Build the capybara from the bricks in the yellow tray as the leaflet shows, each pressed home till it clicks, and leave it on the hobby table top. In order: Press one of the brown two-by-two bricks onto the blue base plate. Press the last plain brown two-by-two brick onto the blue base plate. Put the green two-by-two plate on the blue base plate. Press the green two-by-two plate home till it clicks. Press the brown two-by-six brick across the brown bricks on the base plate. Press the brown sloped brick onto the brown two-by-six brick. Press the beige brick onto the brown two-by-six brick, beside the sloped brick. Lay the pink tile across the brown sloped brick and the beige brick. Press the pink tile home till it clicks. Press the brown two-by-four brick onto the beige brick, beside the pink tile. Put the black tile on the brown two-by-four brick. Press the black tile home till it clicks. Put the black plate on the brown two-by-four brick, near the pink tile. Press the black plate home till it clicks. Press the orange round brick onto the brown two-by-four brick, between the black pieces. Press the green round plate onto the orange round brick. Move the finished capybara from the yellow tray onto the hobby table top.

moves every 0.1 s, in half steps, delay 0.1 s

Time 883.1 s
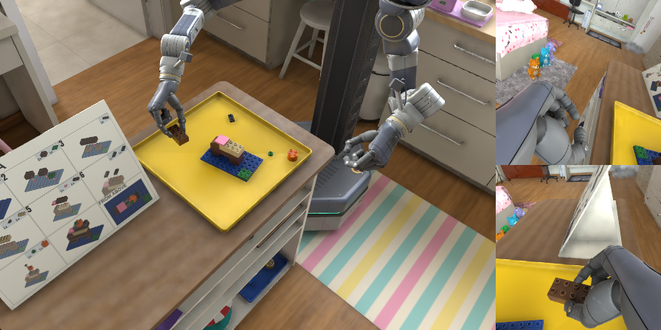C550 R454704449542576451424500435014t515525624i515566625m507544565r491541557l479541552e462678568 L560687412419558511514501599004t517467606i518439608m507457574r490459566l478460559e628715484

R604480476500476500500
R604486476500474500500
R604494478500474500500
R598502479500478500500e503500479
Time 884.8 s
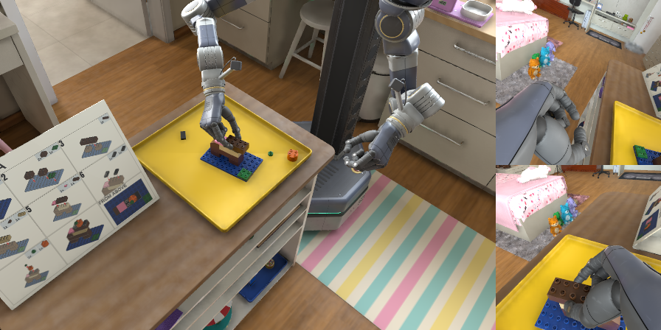C550 R492706442555576466449499414015t516525624i516566625m507545563r490542556l478541551e464681556 L560687412419558511514501599004t517467606i518439608m507457574r490459566l478460559e628715484

R504514501
R504514499502500500500
hold
hold
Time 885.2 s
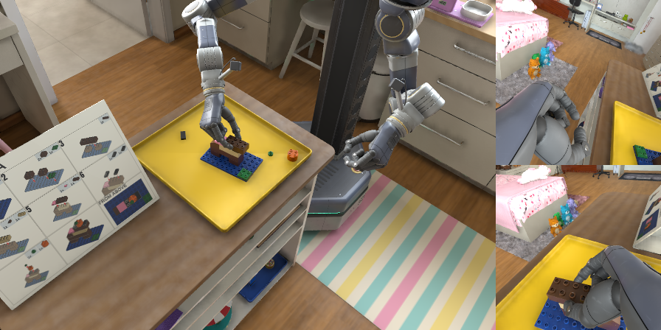C550 R492707442556576466449499414015t516525624i516566625m507545563r490543556l478542551e464681557 L561687412419558511514501599004t517467606i518439608m507457574r490459566l478460559e628715484

R504520501t501531489i504472489
R504528501t502537484i506466484
R504532499t501538484i504465484
R504534499
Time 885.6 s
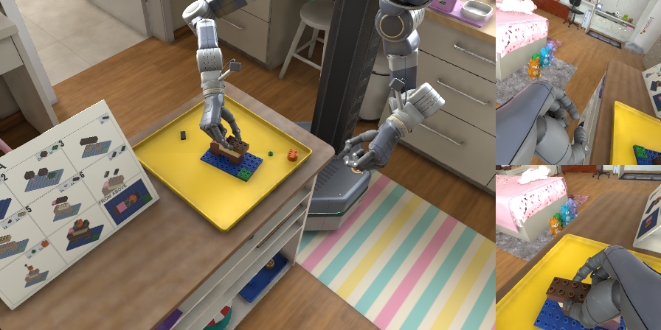C550 R492708442556576466449499414014t518526624i517566625m507545563r490543556l478542551e465682557 L561687412419558511514501599004t517467606i518439608m507457574r490459566l478460559e628715484

R504534499t502537485i505465483
hold
hold
R506514499
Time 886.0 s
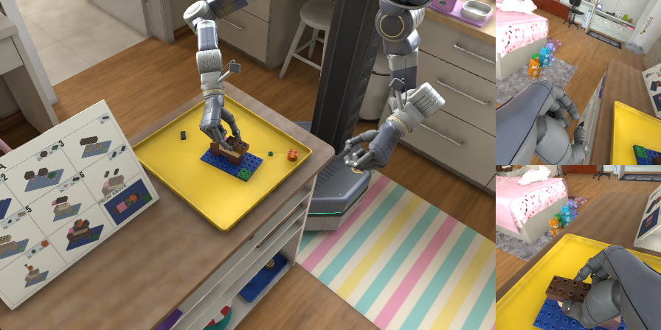C550 R492709442556575465449498414014t519526624i517565625m507545563r490543556l478542551e465683557 L561687412419558511514501599004t517467606i518439608m507457574r490459566l478460559e628715484

R506500499t500529490i503473489e493490509
R506500499t500510498i501490498
Rt501499500i500501500
R504502501t501498500i500502500
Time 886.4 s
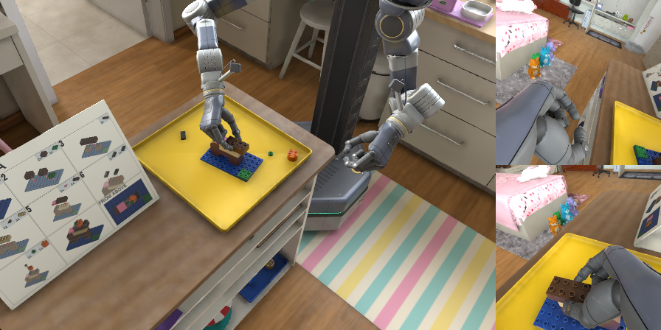C550 R492708441556576467449500414015t517525625i516566625m507545563r490543556l478542551e464681557 L560688412419558511514501599004t517467606i518439608m507457574r490459566l478460559e628715484

Rt501497500i500503500
Rt501496500i501503500
Rt499496500i500505500m500499505r500499502l501498502
Rt498497500i499504500m500498507r500498506l500499503
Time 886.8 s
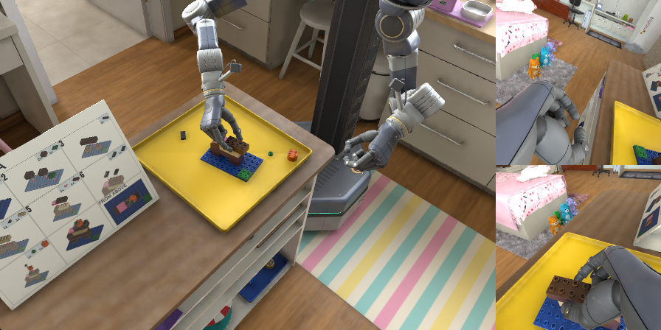C550 R492708442556576467449500414022t518521625i517571625m507544564r490542557l478542552e464681557 L560687412419558511514501599004t517467606i518439608m507457574r490459566l478460559e628715484

R504496499t497499500m500498508r500499504l501498505
R504478499i499500500m499500506r500499503l500499503
R502460500r500500502
R502462500t499501500m500501502l500500502
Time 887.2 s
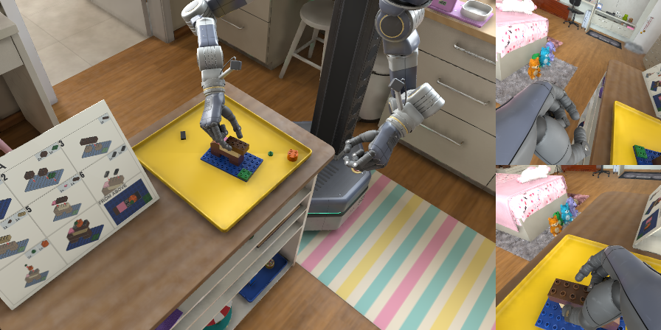C550 R492703442556576467449500414024t516519625i515573625m506543573r490541562l478540556e464679556 L560687412419558511514501599004t517467606i518439608m507457574r490459566l478460559e628715484

R502476500r500500502
R504492499m500500501r500500502
R504498499r500500502l501500502
Rr500500502
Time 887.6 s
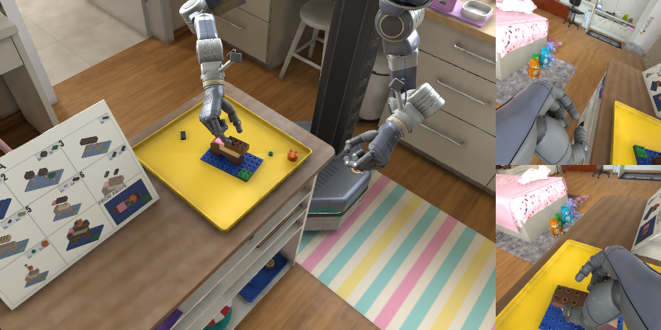C550 R492700442556576467449500414023t515520625i515573625m506543574r490541565l479540559e463678555 L560687412419558511514501599004t517467606i518439608m507457574r490459566l478460559e628715484

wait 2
Rt500497501i499505501
Rt500487501i499516501
Rt500476500i500525500
Rt500473498i500525498
Rt500480497i501516497
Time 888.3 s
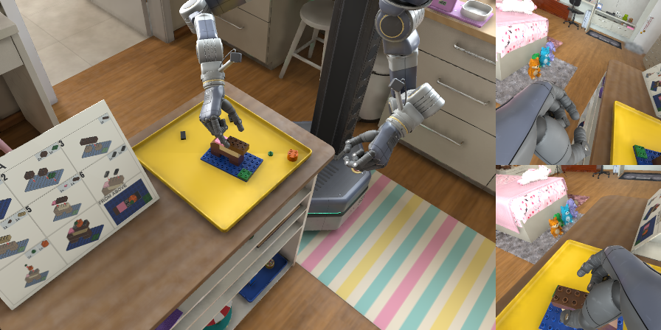C550 R492700442556576467449500414043t515508626i514589627m506543574r490541565l479540559e463678556 L560687412419558511514501599004t517467606i518439608m507457574r490459566l478460559e628715484

hold
hold
hold
hold
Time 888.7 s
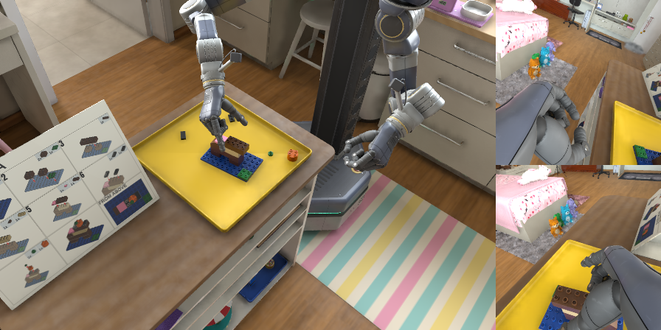C550 R492700442556576467449500414071t515488623i515605624m506543574r490541565l479540559e463678556 L560687412419558511514501599004t517467606i518439608m507457574r490459566l478460559e628715484

hold
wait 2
R483492511503492506500t500514502i500492502
R465486522506482511500t500516500i499489501e482470525
R454498529506476515500t500515497i500488501e484472527
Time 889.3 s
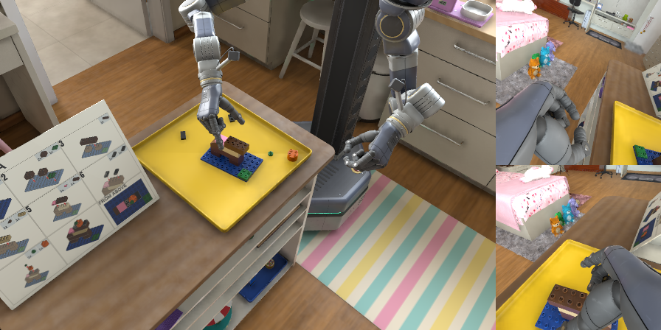C550 R489699443555578470452500412062t515495624i515600625m506543574r490541565l479540559e462677556 L560688412419558511514501599004t517467606i518439608m507457574r490459566l478460559e628715484

R452516532507472517500t500511491i500489494
R450526532507472517500t501512484i500488488
R448530532507472517500t501510486i501488483
R448534532505472517500t500504492i501490488
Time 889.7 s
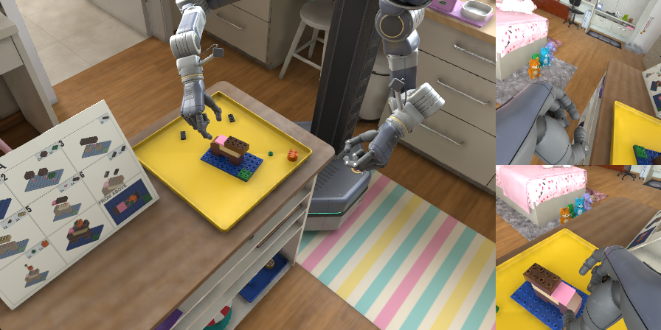C550 R477703451549586485471499404034t516513612i515582617m506543574r490541565l479540559e460673559 L560687412419558511514501599004t517467606i518439608m507457574r490459566l478460559e628715484

R451538534503472518500t500503497i501497494
R451540534503472520500t500501500i500502500e500502514
R451542534503472520500t500507498i500496498m500500499e500500510
R449544534501472520500t500502499i500498499m500500501e502506510
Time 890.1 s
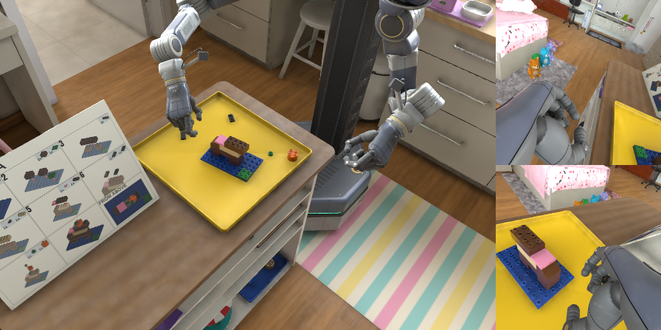C550 R463712460537593498495499400027t516518607i516577608m506543574r490541565l479540559e460673561 L560687412419558511514501599004t517467606i518439608m507457574r490459566l478460559e628714484

R452546534501472518500t501506499i501494498m500500499e503510508
R460544528500478514500t500498501i500501501m500500501e503508506
R473538520500484512500
R485522510499490508500t500497500
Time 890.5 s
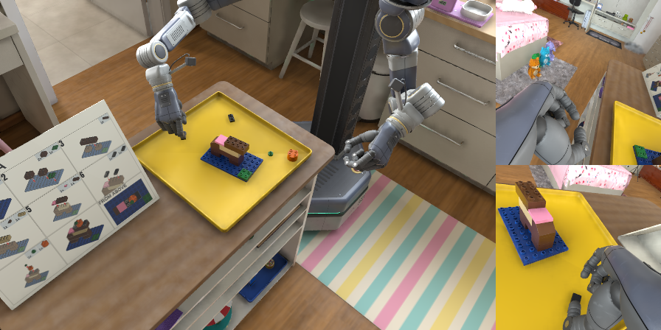C550 R454721465528596502511499401023t516521607i517574607m506543574r490541565l479540559e461675561 L560687412419558511514501599004t517467606i518439608m507457574r490459566l478460559e628715484

hold
hold
hold
R504520499
R504538499502500502500
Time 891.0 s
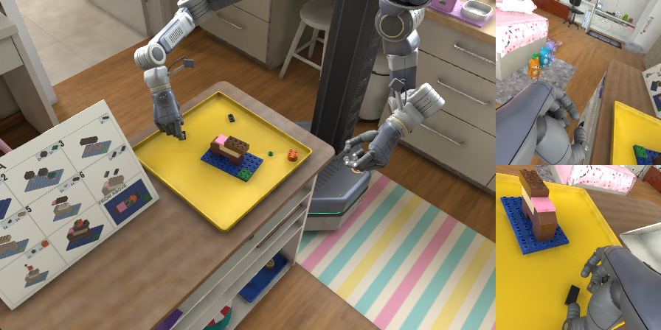C550 R453722466526597503514499401025t517519606i516575608m506543574r490541565l479540559e461675561 L560687412419558511514501599004t517467606i518439608m507457574r490459566l478460559e628715484

R504536499
R504522499
R504510501
hold
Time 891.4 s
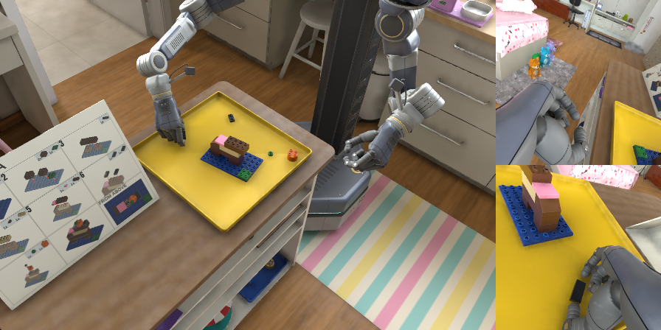C550 R453729466525597504514500401025t517519606i517575607m506543574r490541565l479540559e462678560 L560687412419558511514501599004t517467606i518439608m507457574r490459566l478460559e628715484

hold
Rt500504500i500496500
Ri500495500
hold
Ri500495500
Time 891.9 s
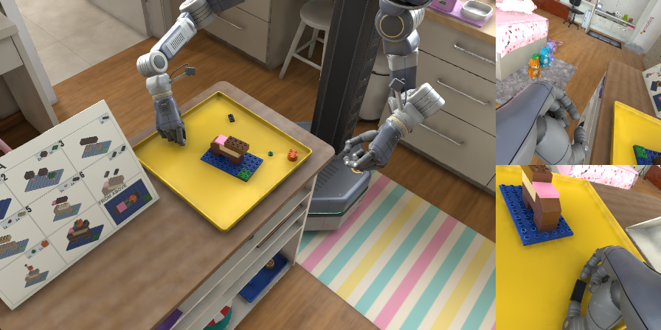C550 R453729466525597504514500401020t517522606i517571607m506543574r490541565l479540559e462678560 L560687412419558511514501599004t517467606i518439608m507457574r490459566l478460559e628715484

R504504499i500495500
hold
Rt500504501i500495501
Rt500500501i500499500
Rt500502500i500498499m500500499
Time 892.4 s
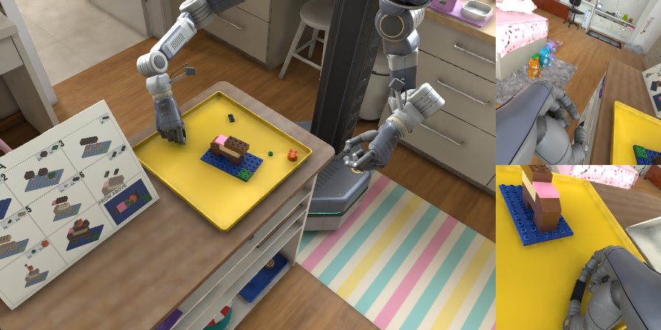C550 R453729466525597504514500401017t517523606i517566608m506543574r490541565l479540559e462678560 L560687412419558511514501599004t517467606i518439608m507457574r490459566l478460559e628715484

Rt500504499i501496498m500500497r500500497l500500497
hold
R504500499t500505499i501495498m500500497r500500497
R504496499m500500497r500500497l501501498
R504492499m500500497l501501498
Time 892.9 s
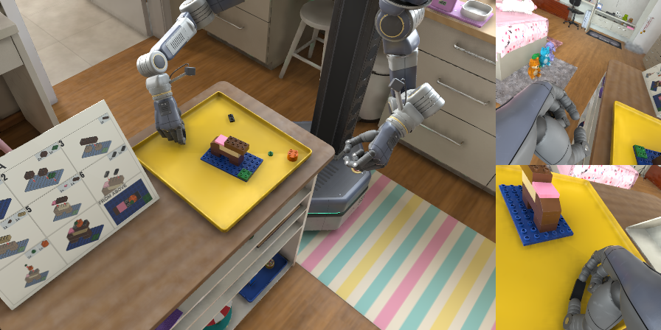C550 R453729466525597504514500401015t517524607i518567608m506543571r490541562l479540556e462678560 L560687412419558511514501599004t517467606i518439608m507457574r490459566l478460559e628715484

R502484502t499502499i500496499m500500497r500500497l500501498
R502462502t499501498i500497499m500500497r500501498l500500498
R506440497500502500500m500501498l500500499e485472510
R524428484500510500500m500501500r500501500e483466511
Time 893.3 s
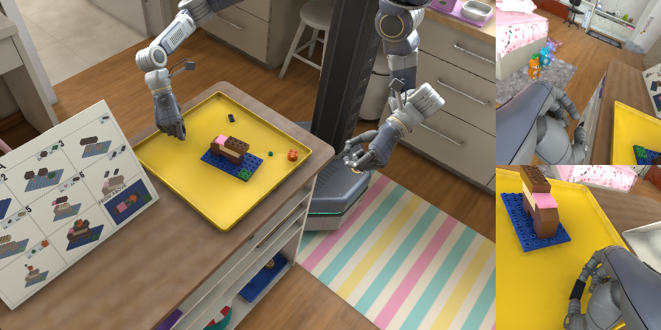C550 R454721466525597504513500401016t517524606i517567608m506544567r490541559l479541553e460674561 L560687412419558511514501599004t517467606i518439608m507457574r490459566l478460559e628715484

R548428472502518500500t500501499m500500501r500500501l500500501e487468508
R567440462502526500500e490472500
R578452452502532500500e491472493
R583464447502536500500
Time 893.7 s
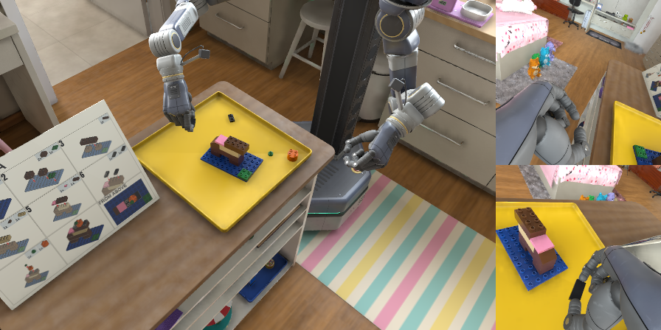C550 R466707458525597500495502400016t517524606i517567608m506544568r490541560l478541554e458667559 L560687412419558511514501599004t517467606i518439608m507457574r490459566l478460559e628715484

R587470446504536499500t500502499i501495498
R587476448504536497500t500503499m500500499r500501499l500500499
R585482449502538498500m500501498r500501498l500500498
R585492449502538498500t500504498i501494498m500500497l500501498e511478442
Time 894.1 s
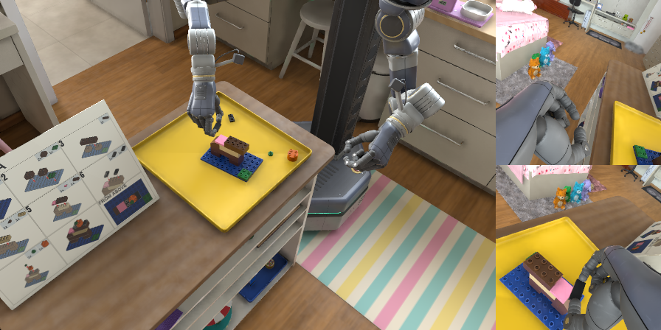C550 R485701446525597495468504405016t517525607i517567608m506544567r490542559l478541553e459661547 L560687412419558511514501599004t517467606i518439608m507457574r490459566l478460559e628715484

R582500451502534498500m500500497r499501498l500501498e517482439
R563516460502526500500m500501498r499501498e519498453
R542528473502520500500t500503498i501495498e516510471
R522522487t500502498e505512495
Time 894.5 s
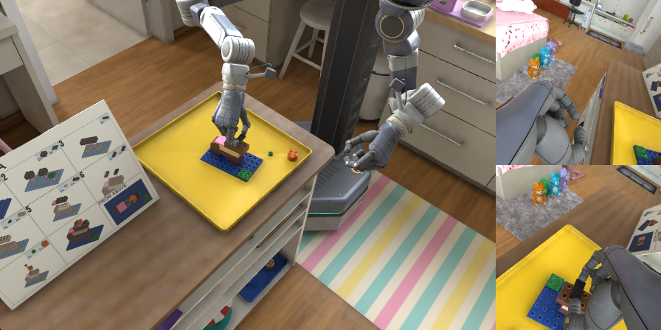C550 R499704437525597492449505414016t517525607i517567608m506545564r490543557l478542552e464659533 L560687412419558511514501599004t517467606i518439608m507457574r490459566l478460559e628715484

R510508497t499501499i500496499m500499501r500499501l501499501e496504511
Rm500499503r500499502l501499502
Rr500499503
R502502500i501496498m500500503l501500502
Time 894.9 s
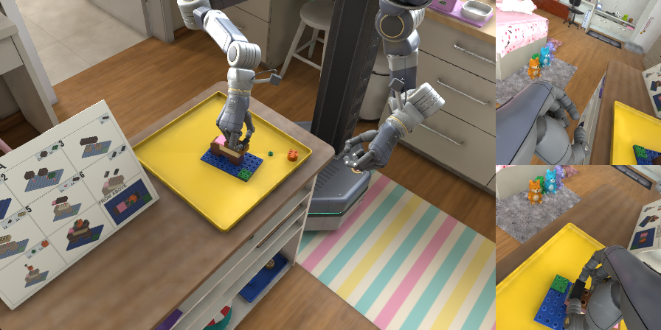C550 R500705437525597491448506415016t517525607i517567608m506544566r490542558l478541553e465660532 L560687412419558511514501599004t517467606i518439608m507457574r490459566l478460559e628715484

R502506500499496496500
R500512500499494494500
R498512500499496496500
R502508500500498498500
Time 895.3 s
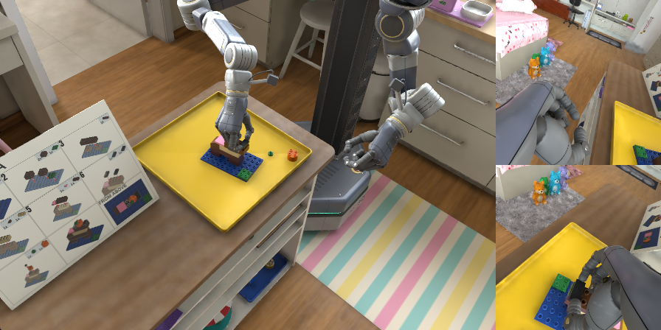C550 R499706437528596492451507413016t517524607i518567608m506544568r490542560l479541554e464661533 L560687412419558511514501599004t517467606i518439608m507457574r490459566l478460559e628715484

R504510499
R504514499
R502516500
R502516500
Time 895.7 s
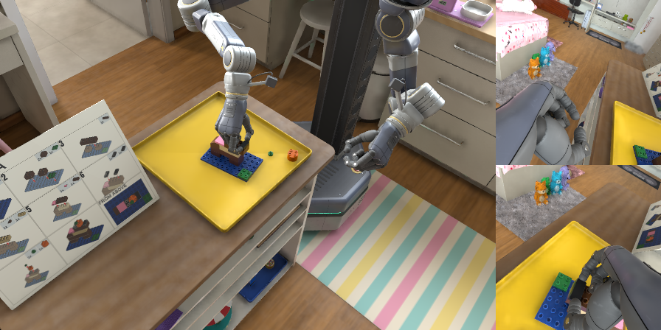C550 R499708437528596491451507413015t517524607i518566607m506544568r490542560l479541554e465662534 L560687412419558511514501599004t517467606i518439608m507457574r490459566l478460559e628715484

Rt500502499i500497500
R502512500m500500499r500500499
Rt499503499i500496500m500500498l500500499
Rm500500497r500500498l500500498
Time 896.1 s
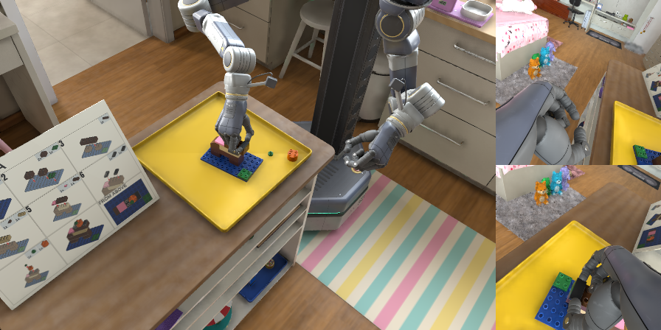C550 R499708437528596491451506413015t518525606i518566607m506544567r490542560l479541554e465663534 L561687412419558511514501599004t517467606i518439608m507457574r490459566l478460559e628715484

Rt499505498i501493498
R502506500t500510496i502489496
R502502500
Rt500503499i501496499
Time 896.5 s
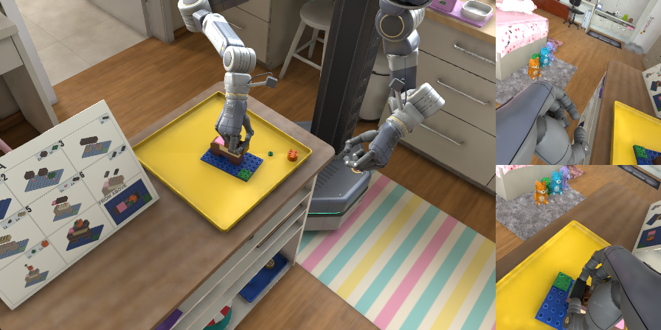C550 R499708437528596492451507413015t518525606i518566607m506544565r490542558l478541552e465663534 L560688412419558511514501599004t517467606i518439608m507457574r490459566l478460559e628715484

R502502500t500499500i500501500m500500501
Rt499497500i499502500
Rt499496500i499503500
Rt499495500i499504500
Ri499506500m500499504r500500503l500499502
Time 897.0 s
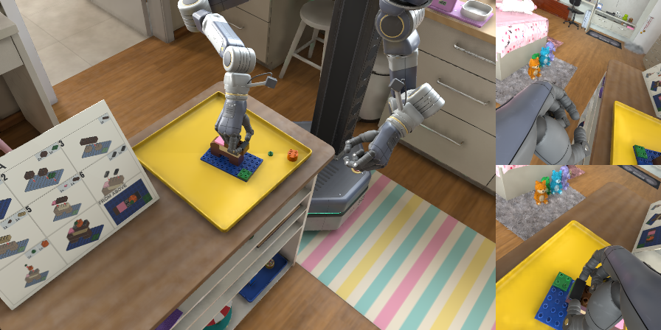C550 R499708437528596492451507413019t517523607i517568607m506544566r490542558l478541552e465663534 L560687412419558511514501599004t517467606i518439608m507457574r490459566l478460559e628715484

Rm500500506r500500504l501498503
Rm500500506r500499503l500499505
Rm500500504r500500502
R504498499498500502500m500500503r500500502l500500503
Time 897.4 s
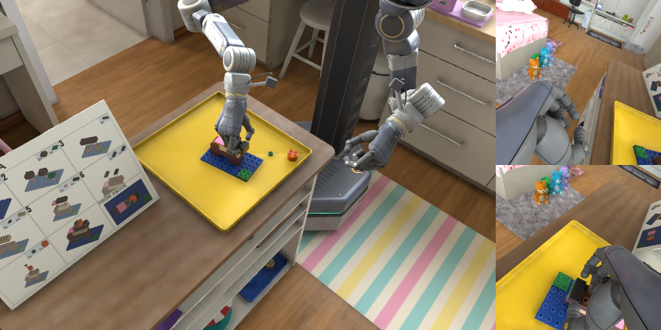C550 R499708437528596492451507413025t517519606i516574607m506544572r490541562l478539556e465663534 L560687412419558511514501599004t517467606i518439608m507457574r490459566l478460559e628715484

R504486499495504507500r500500502
R502476500492508511500r500500502l501500502
R504482499493506509500r500500502
Re490494516
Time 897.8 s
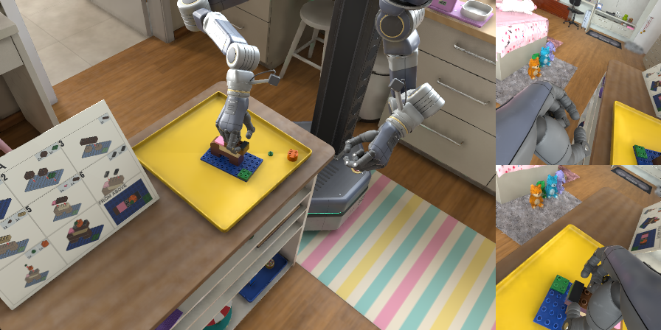C550 R499705437523596487448500415025t517519606i516574607m506544574r490541564l479539559e464662534 L560687412419558511514501599004t517467606i518439608m507457574r490459566l478460559e628715484

Rr500499501
Rt500504500i500496500r500499501
Ri500495500
Rt500504500
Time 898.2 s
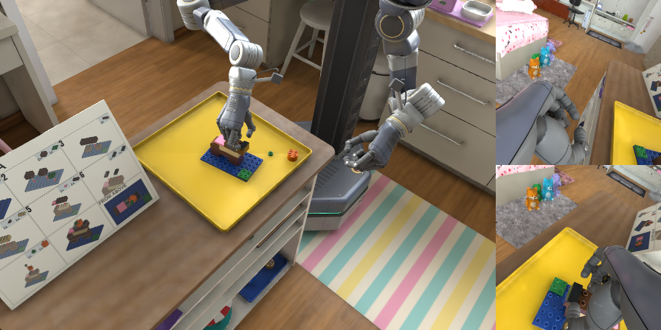C550 R499704437522597486448500415022t517521606i517572607m506544574r490540566l479539560e464661533 L560687412419558511514501599004t517467606i518439608m507457574r490459566l478460559e628715484

Ri500495500
Rt500503500i500495500
Ri501495500
Rt501503500i501495500
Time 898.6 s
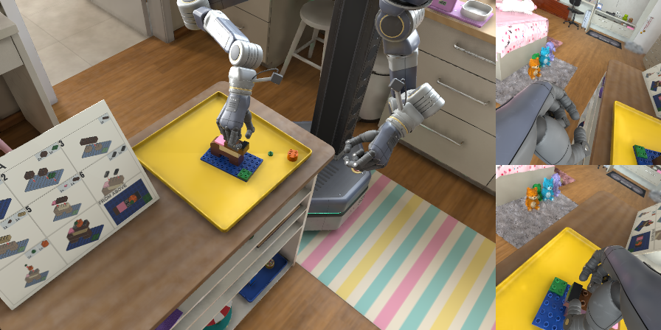C550 R499704437522597486448500415015t517525606i517566608m506544574r490540566l479539560e464661534 L560687412419558511514501599004t517467606i518439608m507457574r490459566l478460559e628715484

Rt501503500i501495500
Rt500503500i500495500
Rt500503500i500495500
Rt500504500i500495500
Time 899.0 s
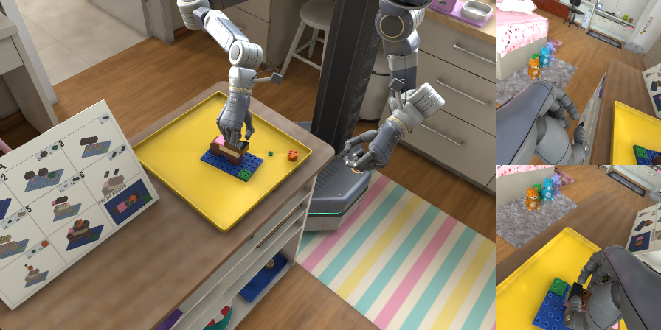C550 R499704437522597486448500415009t517528607i518561608m506544574r490540566l479539560e464661534 L560687412419558511514501599004t517467606i518439608m507457574r490459566l478460559e628715484

Rt500504500i500495500
Rt500504500i500495500
Rt500504500i501495500
Rt500504500i500495500
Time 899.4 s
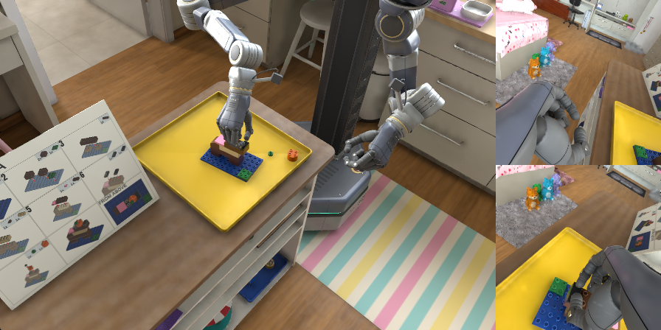C550 R499704437522597486448500415002t517533607i519556608m506544574r490540566l479539560e464661534 L560687412419558511514501599004t517467606i518439608m507457574r490459566l478460559e628715484

Rt500504500i500497500
Rt500503500
Rt500503499i500499499
R502502500t500504499
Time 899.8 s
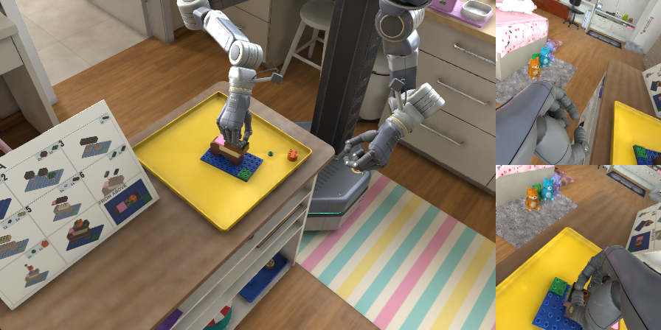C550 R499704437522597486448500415000t517538607i519552608m506544574r490540566l479539560e464661534 L560687412419558511514501599004t517467606i518439608m507457574r490459566l478460559e628715484

R502506500t500505500
R502512500
R502522500t501502498i501497498m500500499r500500499l500500499
R502528500t501501498i501496498m500500497r500500497l500500498
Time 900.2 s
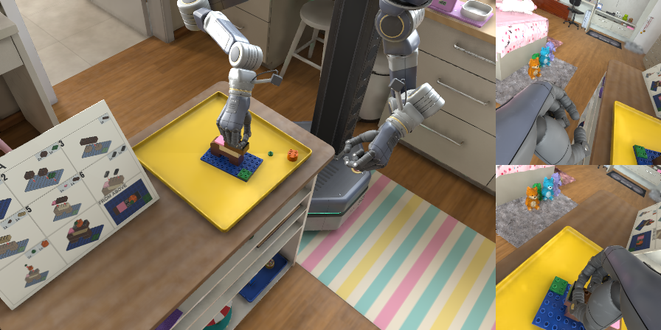C550 R499706437522597486448500415000t517541607i519552608m506544574r490540566l479539560e464662534 L560687412419558511514501599004t517467606i518439608m507457574r490459566l478460559e628715484

R502522500t501503498i501494497l500500497
R504520501t501510495i502490494m500500497r500500497
Rt502515492i503485491m500500497r500500497l501501497
Rm500500497
